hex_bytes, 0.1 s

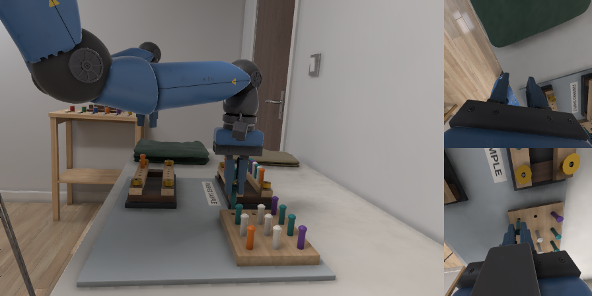R 40 200 650, 0 100 0, 99 0 15, 14. L -242 128 1070, 0 100 0, 93 0 -37, 38. Base. Camera 1067, 1 18 98, 100 -7 0

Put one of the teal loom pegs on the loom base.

8A97A479A800800800FFF80080080080080080098B800800800
